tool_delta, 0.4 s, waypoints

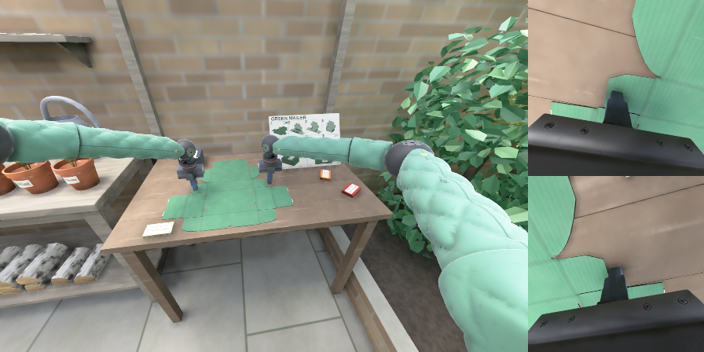R 30 569 768, 0 100 0, 99 0 16, 0. L -337 566 711, 0 100 1, 99 0 15, 0. Base. Head -9 34. Camera 1381, 0 57 82, 100 0 0

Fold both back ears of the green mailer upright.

R501489502500500500500 L501500506500500500501 B500500500 E500500
